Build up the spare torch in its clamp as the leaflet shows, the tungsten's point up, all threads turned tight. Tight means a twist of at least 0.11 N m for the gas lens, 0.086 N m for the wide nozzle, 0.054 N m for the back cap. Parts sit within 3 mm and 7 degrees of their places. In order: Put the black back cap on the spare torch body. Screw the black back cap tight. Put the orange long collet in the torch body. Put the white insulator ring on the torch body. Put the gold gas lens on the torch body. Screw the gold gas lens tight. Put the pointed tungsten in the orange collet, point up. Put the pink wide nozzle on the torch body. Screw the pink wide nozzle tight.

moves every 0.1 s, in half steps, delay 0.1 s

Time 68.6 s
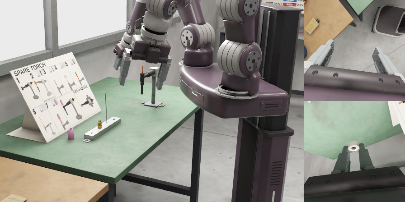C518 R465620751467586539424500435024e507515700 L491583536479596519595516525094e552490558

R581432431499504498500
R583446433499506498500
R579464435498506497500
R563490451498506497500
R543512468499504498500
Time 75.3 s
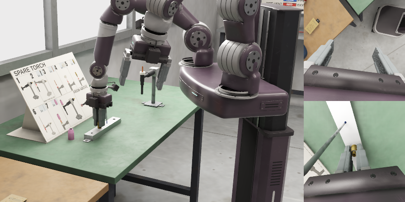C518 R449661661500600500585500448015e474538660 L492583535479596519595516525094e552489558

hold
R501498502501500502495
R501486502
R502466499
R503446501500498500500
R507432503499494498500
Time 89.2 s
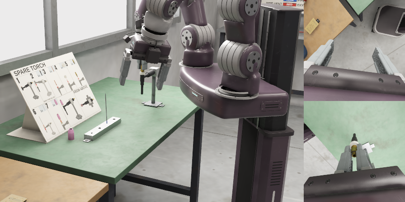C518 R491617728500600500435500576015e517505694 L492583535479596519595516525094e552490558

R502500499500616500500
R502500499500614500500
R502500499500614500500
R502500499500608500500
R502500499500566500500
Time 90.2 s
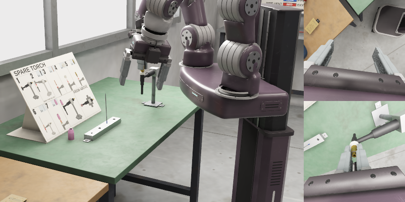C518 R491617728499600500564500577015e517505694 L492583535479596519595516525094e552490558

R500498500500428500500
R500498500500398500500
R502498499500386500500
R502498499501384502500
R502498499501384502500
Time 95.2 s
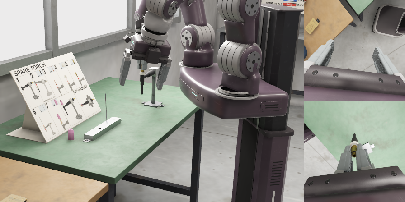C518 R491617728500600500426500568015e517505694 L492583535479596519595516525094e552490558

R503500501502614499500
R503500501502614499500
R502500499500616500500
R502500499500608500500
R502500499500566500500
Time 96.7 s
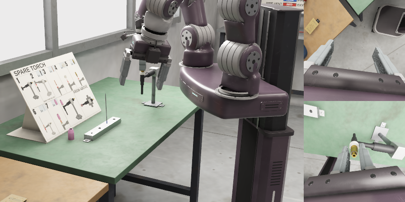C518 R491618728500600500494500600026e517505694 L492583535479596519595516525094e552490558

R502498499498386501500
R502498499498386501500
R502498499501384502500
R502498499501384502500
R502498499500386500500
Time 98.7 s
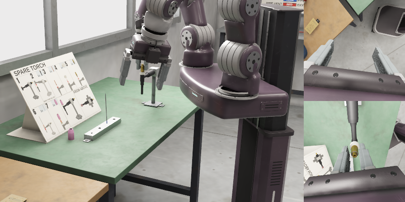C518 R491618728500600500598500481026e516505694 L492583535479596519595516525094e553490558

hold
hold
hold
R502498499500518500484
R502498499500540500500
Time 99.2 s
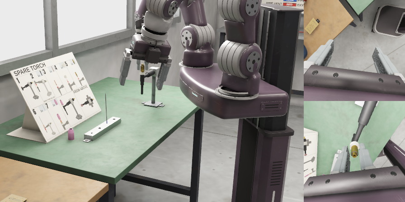C518 R491618728500600500599500510026e516505694 L492583535479596519595516525094e553490558

R502498499501572502500
R502498499500600500500
R502498499500614500500
R502498499500616500500
R502498499500616500500
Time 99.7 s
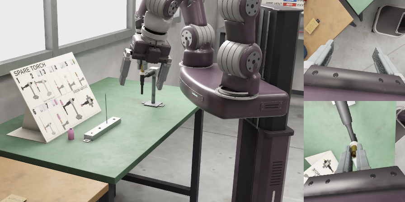C518 R491618728499600501580501439015e517505694 L492583535479596519595516525094e553490558

R502500499500616500500
R500500500500614500500
R500500500500614500500
R500500500498616501500
R500500500498616501500
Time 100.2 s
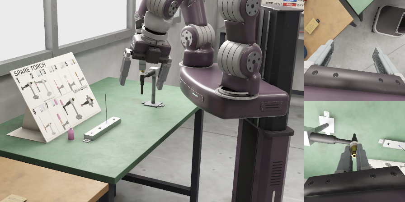C518 R491618728500600501481501402015e517505694 L492583535479596519595516525094e553490558

R500500500500616500500
R500500500500614500500
R500500500500614500500
R500500500500616500500
R500500500500616500500
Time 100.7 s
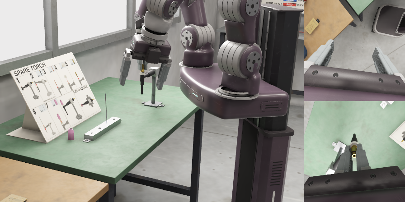C518 R491618728500600500403500474015e517505694 L492583535479596519595516525094e553490558

R500500500500616500500
R503500501500616500500
R503500501500616500500
R502500499500614500500
R502500499500614500500
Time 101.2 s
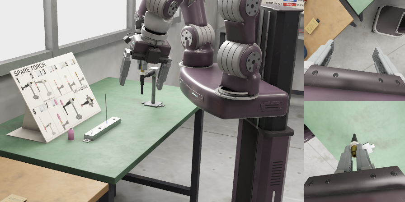C518 R491618728500600500435500576015e517505694 L492583535479596519595516525094e553490558

R502500499500616500500
R502500499500616500500
R502500499500614500500
R502500499500606500500
R502500499500566500500
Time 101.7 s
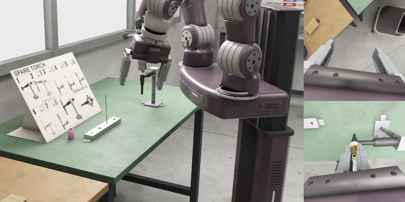C518 R491618728499600500529500596015e517505694 L492583535479596519595516525094e553490558

R502500499500524500500
hold
hold
R502500499500482500511
R502500499500458500500
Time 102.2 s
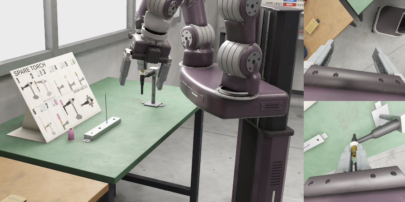C518 R491618728499600500565500576015e517505694 L492583535479596519595516525094e553490558

R502500499500426500500
R500498500500398500500
R500496500500388500500
R502498499500386500500
R502498499501386502500
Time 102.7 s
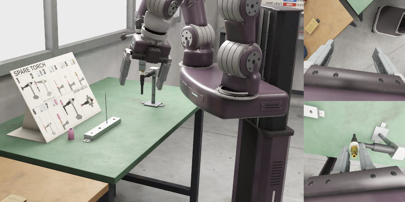C518 R491618728500600500495500600026e517506694 L492583535479596519595516525094e553490558

R502498499501386502500
R502498499500386500500
R502498499500386500500
R502498499500386500500e497496507 Le502500499
R502498499500386500500
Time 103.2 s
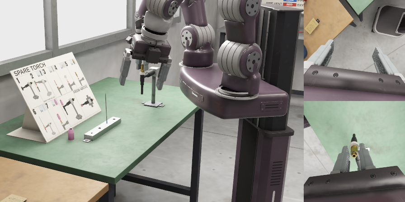C518 R491618728499600501408499540026e517505694 L492583535479596519595516525094e553490558

R502500499500384500500
R502500499500384500500
R502498499500386500500
R502498499502386499500
R502498499502386499500
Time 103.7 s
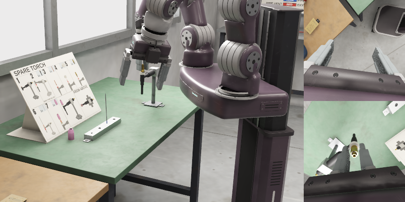C518 R491618728499600500417499445026e517505695 L492583535479596519595516525094e553490558

R502498499500386500500
R502498499500386500500
R502498499500386500500
R502498499500386500500
R502500499501386502500
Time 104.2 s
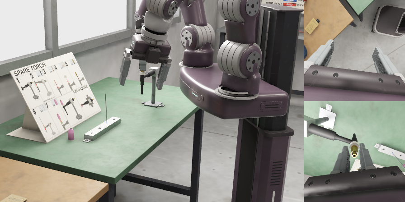C518 R491618728500600500523500403026e516505694 L492583535479596519595516525094e553490558

R502498499501386502500
R503498501502394499500
R500498500502434499500
R500498500500478500500
R502498499
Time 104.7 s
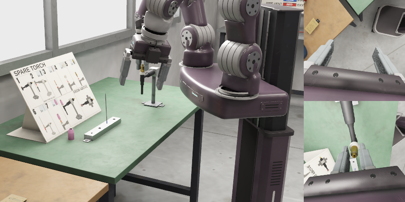C518 R491618728500600501592500461026e516505694 L492583535479596519595516525094e553490558

hold
hold
hold
R502498499500518500483
R502498499500540500500
R502498499500572500500
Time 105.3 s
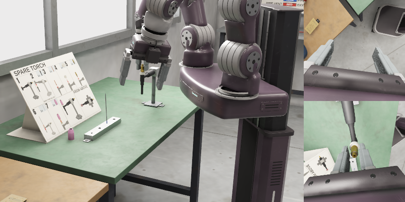C518 R491618728500600500590500457021e517505694 L492583535479596519595516525094e553490558

R502498499500600500500
R500498500500612500500
R500498500500614500493
R500498500500614500500
R500498500500614500500
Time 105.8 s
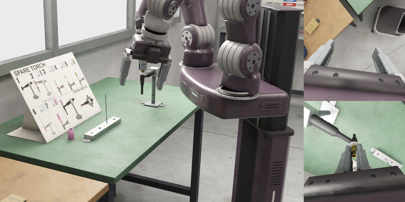C518 R491618728500600500522500402015e517505694 L492583535479596519595516525094e553490558

R500498500500614500500
R500498500500614500500
R500498500500614500500
R500498500500614500500
R500498500500616500500
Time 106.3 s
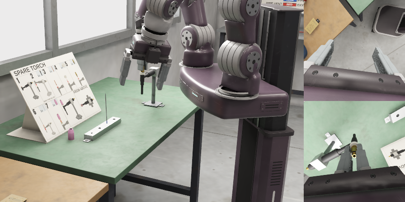C518 R491618728500600500423500437015e517505694 L492583535479596519595516525094e553490558

R500498500500616500500
R501498502500614500500
R501498502500614500500
R501498502500614500500
R501498502500614500500
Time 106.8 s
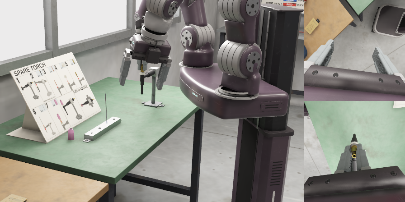C518 R491618728500600500405500531015e517506694 L492583535479596519595516525094e553490558

R500498500500614500500
R502498499500614500500
R503498501500614500500
R503498501500614500500
R502498499500614500500
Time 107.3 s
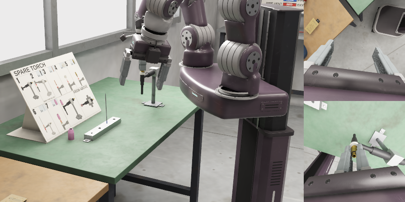C518 R491618728500600500496500600015e517506694 L492583535479596519595516525094e553490558

R502498499500606500500
R502498499500566500500
hold
R502498499500504500500
hold
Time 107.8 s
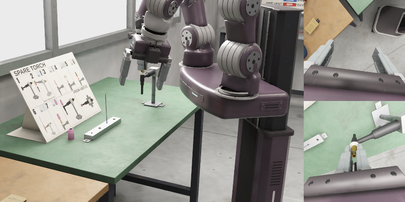C518 R491618728499600500564500577015e517506694 L492583535479596519595516525094e553490558

hold
R502498499500482500511
R502498499500458500500
R502498499500426500500
R502498499500400500500e496496505 Le502500499
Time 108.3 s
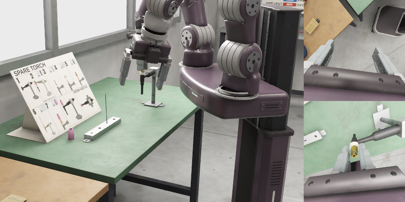C518 R491618728500600500552500585026e517506694 L492583535479596519595516525094e553490558

R502498499500388500500
R502500499500384500500
R502498499501384502500
R502498499500384500500
R502498499500384500500
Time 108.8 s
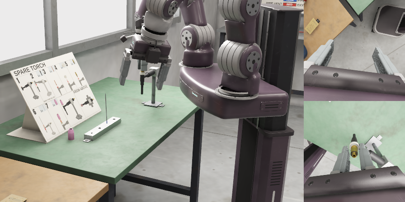C518 R491618728499600501452499587026e516505694 L492583535479596519595516525094e553490558

R502498499500386500500
R502498499500386500500
R500498500500384500500
R500498500500384500500
R502498499500384500500
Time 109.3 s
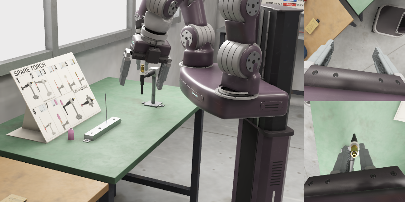C518 R491618728499600501400499506026e517505694 L492583535479596519595516525094e553490558

R502498499500384500500
R502498499500386500500
R502498499500386500500
R502498499500384500500
R502498499501384502500
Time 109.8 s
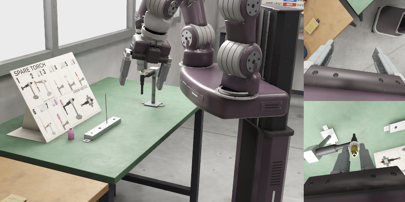C518 R491618728499600500460500408026e517505694 L492583535479596519595516525094e553490558

R502498499501384502500
R502498499502386499500
R502498499502386499500
R502498499500384500500
R502498499500384500500
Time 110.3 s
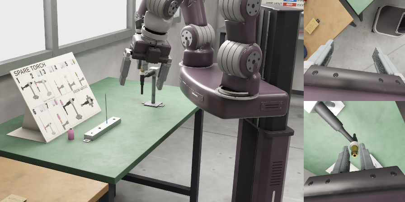C518 R491618728500600500565500424026e517505694 L492583535479596519595516525094e553490558

R502498499501384502500
R502498499501394502500
R502498499500434500500
hold
hold
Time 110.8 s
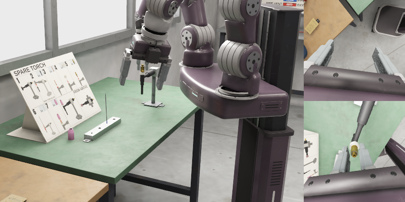C518 R491618728500600500600500509026e517505694 L492583535479596519595516525094e553490558

hold
R502498499501518502484
R502498499500540500500
R502498499500572500500
R502498499500602500500
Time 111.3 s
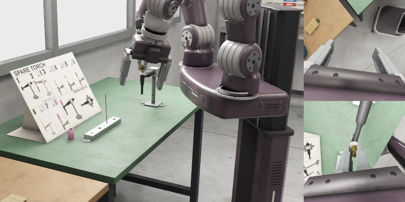C518 R491618728499600500600501501015e517505694 L492583535479596519595516525094e553490558

R502498499500614500500
R502498499500614500500
R502498499500614500500
R500498500500616500500
R500498500500616500500
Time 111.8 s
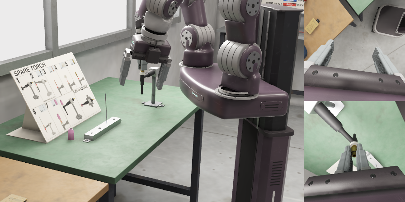C518 R491618728499600501546501411015e517505694 L492583535479596519595516525094e553490558

R500498500498616501500
R500498500498616501500
R500498500500616500500
R500498500500614500500
R500498500500614500500
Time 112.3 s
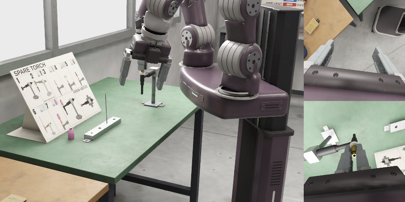C518 R491618728500600500449500414015e517505694 L492583535479596519595516525094e553490558

R500498500500616500500
R500498500500616500500e496496505 Le501500502
R501498502501616502500
R501498502501616502500
R501498502500614500500
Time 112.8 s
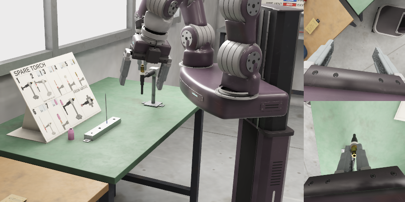C518 R491618728500600500402500519015e516505694 L492583535479596519595516525094e553490558

R501498502500614500500
R503498501500616500500
R503498501500616500500
R502498499500616500500
R500498500500616500500
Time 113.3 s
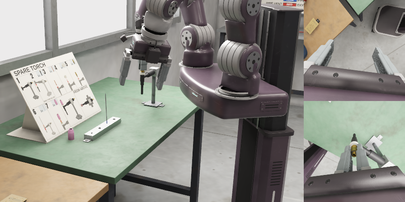C518 R491618728500600500473500596016e517505695 L492583535479596519595516525094e553490558

R500498500500616500500
R500500500500608500500
R502500499500566500500
R502498499500522500500
hold
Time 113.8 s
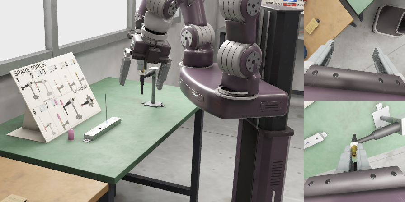C518 R491618728499600500563500578015e517505694 L492583535479596519595516525094e553490558

R502498499
R502498499500496500511
R502498499500482500500
R502498499500464500500
R502498499500444500500
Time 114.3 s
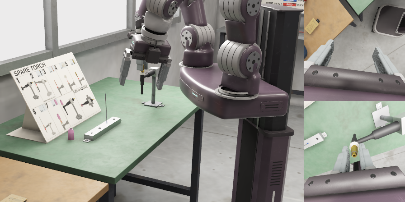C518 R491618728499600500560500580026e517505694 L492583535479596519595516525094e553490558

R502498499500426500500
R502498499500420500500
R502498499501426502500
R502498499501454502500
R502498499500484500500
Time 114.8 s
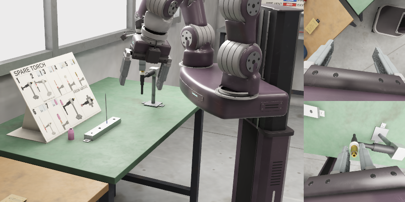C518 R491618728499600500498500600026e517505694 L492583535479596519595516525094e553490558

hold
hold
R502500499500518500483
R502500499500538500500
R502498499500558500500
